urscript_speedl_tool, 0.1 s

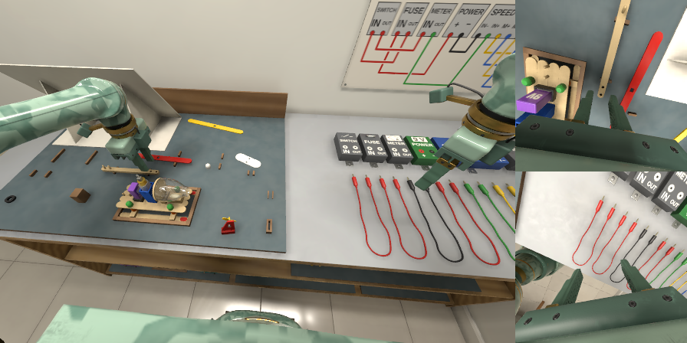R 363 323 249, 1 100 0, 79 0 61, 69. L -330 441 382, 0 100 0, 7 0 100, 29. Base. Camera 514, 0 78 62, 100 0 0

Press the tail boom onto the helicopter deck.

speedl(in_tool([0.000, 0.000, 0.000, 0.00, 0.00, 0.00]), a=5) # right
rq_move(94) # right
speedl(in_tool([0.000, 0.000, 0.000, 0.00, 0.00, 0.00]), a=5) # left
rq_move(189) # left
set_base([0.000, 0.000, 0.00])
